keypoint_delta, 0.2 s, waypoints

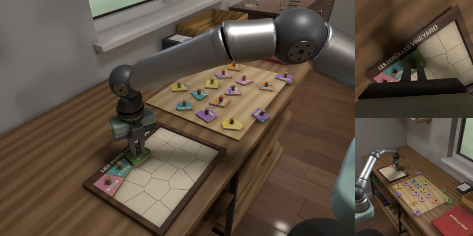R -135 511 547, -2 100 5, 90 0 43, 14. Camera 555, -3 60 80, 100 4 0

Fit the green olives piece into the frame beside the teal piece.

R497505500512500506488500495
